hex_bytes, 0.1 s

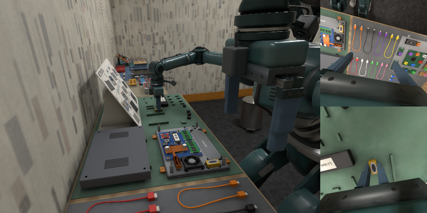R -28 387 956, 0 100 0, 13 0 -99, 19. L 132 141 274, 0 100 0, 15 0 -99, 110. Base. Camera 407, -2 37 93, 100 5 0

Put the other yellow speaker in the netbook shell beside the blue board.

80A8077F4800800800DAF800800800800800800000800800800
